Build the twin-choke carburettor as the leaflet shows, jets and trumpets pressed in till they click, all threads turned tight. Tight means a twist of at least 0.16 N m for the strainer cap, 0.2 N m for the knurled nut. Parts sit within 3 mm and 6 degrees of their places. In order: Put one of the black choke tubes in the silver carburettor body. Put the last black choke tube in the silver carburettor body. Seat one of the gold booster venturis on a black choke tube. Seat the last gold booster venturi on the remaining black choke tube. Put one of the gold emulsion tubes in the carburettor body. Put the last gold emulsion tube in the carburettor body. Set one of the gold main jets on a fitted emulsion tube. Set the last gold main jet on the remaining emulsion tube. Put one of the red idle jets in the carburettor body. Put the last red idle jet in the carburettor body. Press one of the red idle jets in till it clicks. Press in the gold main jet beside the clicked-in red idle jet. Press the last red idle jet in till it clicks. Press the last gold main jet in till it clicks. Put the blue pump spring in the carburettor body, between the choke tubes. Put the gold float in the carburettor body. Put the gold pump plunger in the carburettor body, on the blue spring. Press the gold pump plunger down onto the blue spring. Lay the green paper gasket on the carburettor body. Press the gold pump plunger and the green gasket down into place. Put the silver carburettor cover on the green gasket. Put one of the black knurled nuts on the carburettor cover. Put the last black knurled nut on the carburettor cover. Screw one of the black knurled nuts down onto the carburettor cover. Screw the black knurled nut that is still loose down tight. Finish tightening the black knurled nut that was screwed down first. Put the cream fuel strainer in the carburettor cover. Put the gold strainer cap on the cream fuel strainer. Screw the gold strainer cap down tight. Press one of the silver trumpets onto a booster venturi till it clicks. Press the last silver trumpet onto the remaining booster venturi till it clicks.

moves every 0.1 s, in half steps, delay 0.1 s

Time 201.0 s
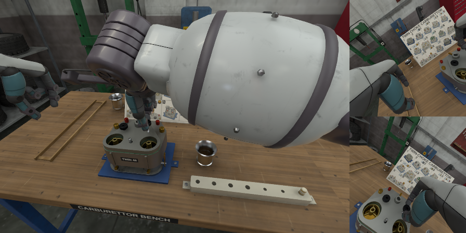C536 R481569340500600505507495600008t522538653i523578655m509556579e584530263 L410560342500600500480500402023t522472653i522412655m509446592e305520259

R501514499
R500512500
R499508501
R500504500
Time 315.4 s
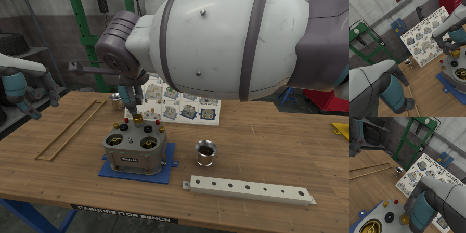C536 R470571353499600500485500599000t529554600i526559654m508555593e574509266 L410560343500600500480500402023t522472653i522411655m509446592e305520258

R527500494
R534502495
R539502489
R531500477i500495498
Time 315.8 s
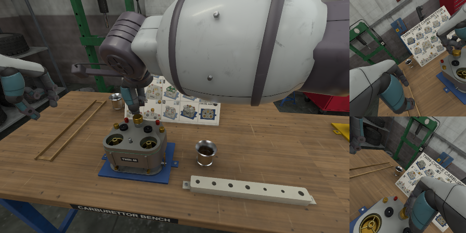C536 R474571352499600501485499599000t530555600i526565655m508555593e577510263 L410560343501600500481500402023t522472653i522411655m509446592e305520258

R517498466i500494498e520494480
R496498462i500494498e509488487
R481498464i500495499
R487498467i500496499
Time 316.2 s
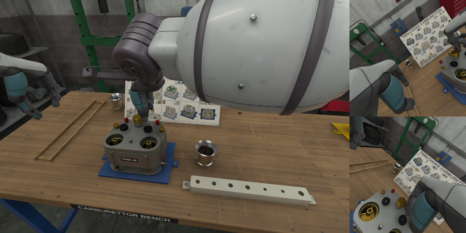C536 R479571346499600501486499599000t530554600i526560654m508555593e582510259 L411560342500600500480500402023t522472653i522411655m509446592e305520259

R499500477
R525498514
R535496548i500501500
R512498567e480504520
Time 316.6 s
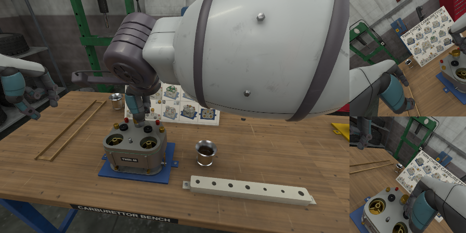C536 R479571343499600501485499599000t530555600i526557653m508555593e584510257 L410560342501600500481500402023t522472653i522411655m509446592e305520258

R473500567e455498538
R440502537e447494541
R431506505i500499500e452496535
R454504491e471496520
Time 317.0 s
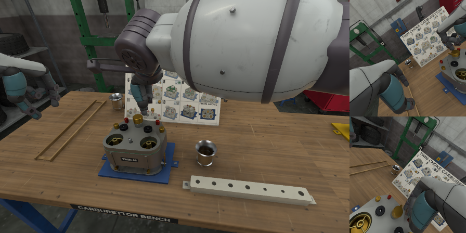C536 R476571355499600500485500599000t530555600i526558653m508555593e577510264 L411560343500600500480500402023t522472653i522411655m509446592e305520259

R484500494i500499500e489496506
Ri500502501
Ri500501500
R499498501
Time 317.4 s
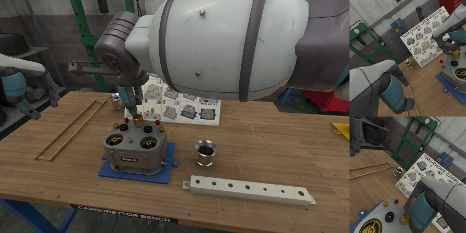C536 R470571353499600500485500599000t530555600i526560654m508555593e573509266 L411560342500600500480500402023t522472653i522411655m509446592e305520259

R497484500
R499470499i500501500
R500466500
R500472500
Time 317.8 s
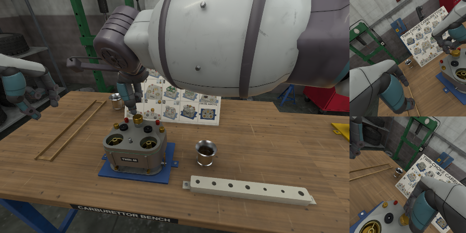C536 R470568354499600500485500599000t529554600i526559653m508555593e573508266 L410560342500600500480500402023t522472653i522411655m509446592e305520259

R500484500
hold
hold
Rt500501500i499502501
Rt500501509i498512503
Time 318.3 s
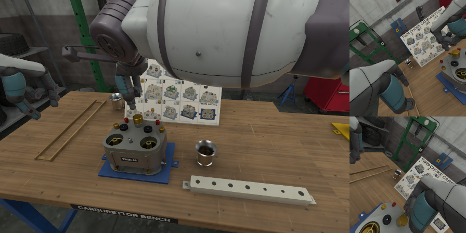C536 R470564354499600500485499599000t529554600i526559653m508555593e573507265 L410560342500600500480500402023t522472653i522411655m509446592e305520259

Rt497491534i496534505
Rt494462552i496548504
Rt493440543i497556498
Rt495441519i499544494
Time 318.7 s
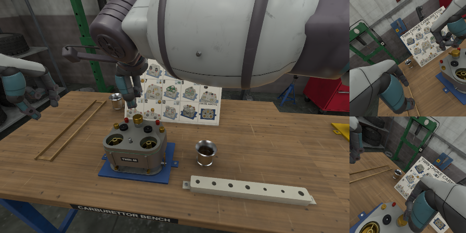C536 R470564354499600500485499599003t527546633i523585659m508555593e573507265 L410560342500600500480500402023t522472653i522411655m509446592e305520259

Rt498466501
Rt499485497
hold
R500500500500498500500t500505501i500499500
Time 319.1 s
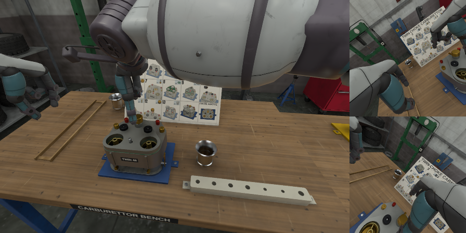C536 R470564354499600500485499599079t522489652i522624655m508555593e573507265 L410560342500600500480500402023t522472653i522411655m509446592e305520259

R501500499500488500500t500511501i499495500
R503500497500476500500t500514501i499492500e516506491
R505500494501462501500t500512500i500493499
R506498490500450503500t500511500
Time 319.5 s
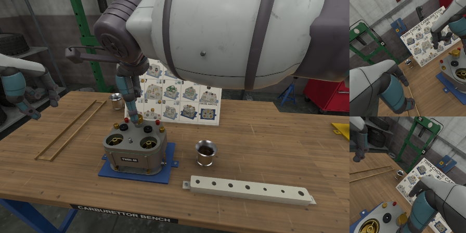C536 R470565353500600500476499597067t522498653i521617656m508555593e574508265 L410560342500600500480500402023t522472653i522411655m509446592e305520258

R506500490500442503500t500511500i500495499
R506500490500440503500t500511500i500493499e525540493
R505502488500440503500t500512500i500491500
R505500491500442503500t500511500i500490500
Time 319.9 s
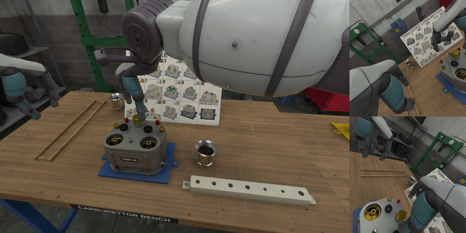C536 R471564351499600501441498580050t522511653i521609655m508555593e580515262 L411560342500600500480500402023t522472653i522411655m509446592e305520258

R505500491500446503500t500510500i500489500
R505500491500450503500t500509500i500489500
R504502493501458501500t500508500i501489500e498532509
R503502494500468500500t500498500i500499500e491516510
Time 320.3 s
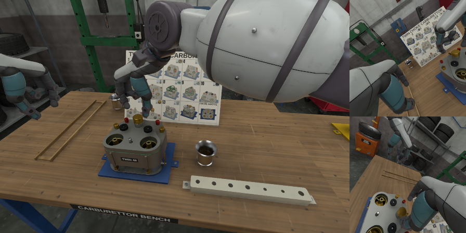C536 R473564349497600502414497551031t522524653i522596655m508555593e582525263 L410560342500600500480500402023t522472653i522411655m509446592e305520258

R501500496499478501500t500502499i500495499m500500498 Le500498500
R500500497499484501500t500499500i500498500m500499500
Rt500503500i500496500
R500498500500496500500t500503501i500497501m500500501
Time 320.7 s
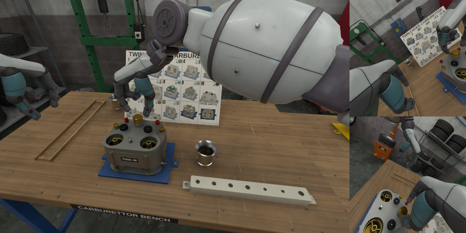C536 R473565348496600501406496534025t522526653i522590654m508554592e581529265 L410561342500600500480500402023t522472653i522411655m509446592e305520259

Rt500501500i500499500
Rt500505499i500495499m500501499
Rt500502500i500498500m500500501
R499510501t500503500i501496500m500500499
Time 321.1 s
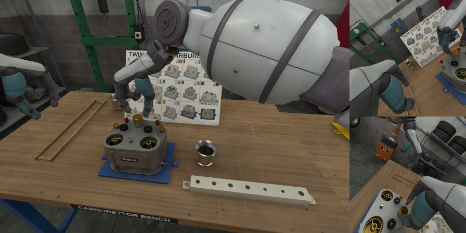C536 R473565348496600501406496533021t522529653i522587655m509554592e581530265 L410560342500600500480500402023t522472653i522411655m509446592e305520259

R499520501t500506499i501493499m500500497e500498500
R499526499500502500500t500499500i500501500m500500501e500500500
R499522499t500499500i499500500m500500502e505510497
R499514499t500501501i500499501
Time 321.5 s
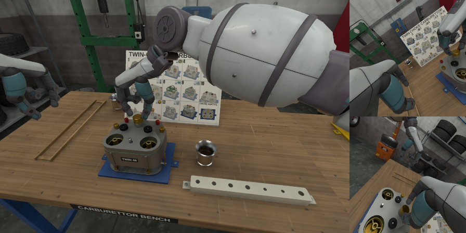C536 R473568348496600501406496533014t522533652i523582654m509554591e581530265 L410560343500600500480500402023t522472653i522411655m509446592e305520258

R503512500
R500500503t500504500i501495500
R500502500t500505500i501494500
Rt500502499i500497499
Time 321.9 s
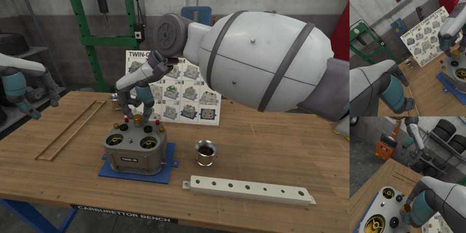C536 R473570348496600501406496534013t522534653i523581655m509554593e582531265 L410560343500600500480500402023t522472653i522411655m509446592e305520259

R500502500t500507498i500494498m500500498
Rt501511497i501490497m500499496
R500502500t501512497i502489497
Rm500500496
